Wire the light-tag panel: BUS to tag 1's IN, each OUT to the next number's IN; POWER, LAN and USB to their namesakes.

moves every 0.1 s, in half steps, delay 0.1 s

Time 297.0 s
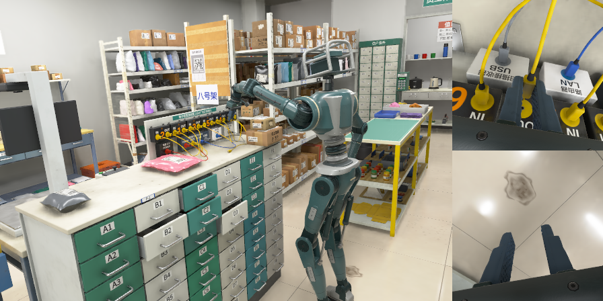C514 R691735789500600500405500468034e716610800 L500582796470593522440500420013e532528710

L484500509
L487500511
L489500510
L487500511
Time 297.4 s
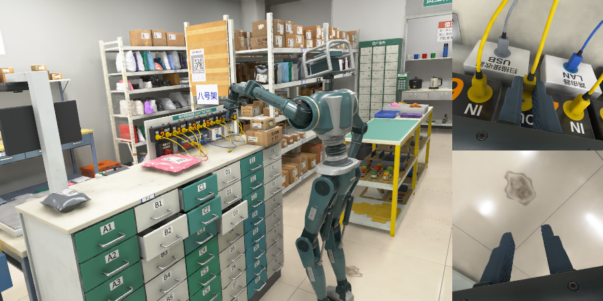C514 R691735789500600500405500468034e716610800 L496582798470593522440500420013e532531713

L481500514503500501500
L478500517503498503500
L474502519504500505500
L473502521506500506500
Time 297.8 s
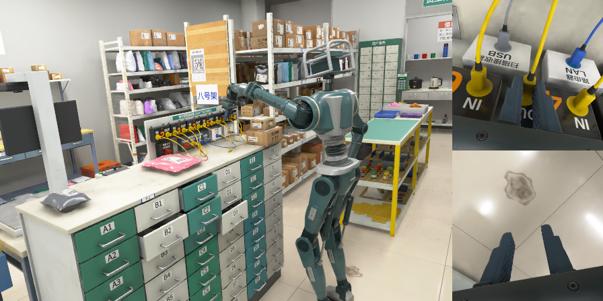C514 R691735789500600500405500468034e716610800 L494582800470593522441500419013e533533716

L471502522507500508500
hold
hold
L483502512505500503500
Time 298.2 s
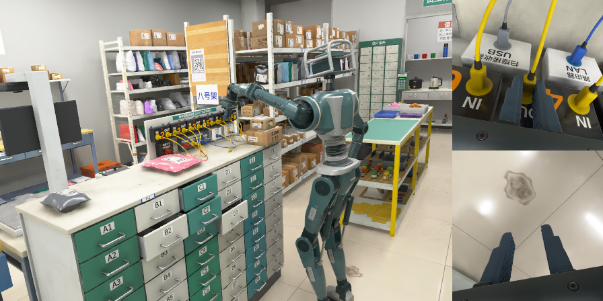C514 R691735789500600501405500468034e716610800 L494582800470593522440499420013e534535718

L493500504504500501500
L495500504
L496500506503500501500
hold
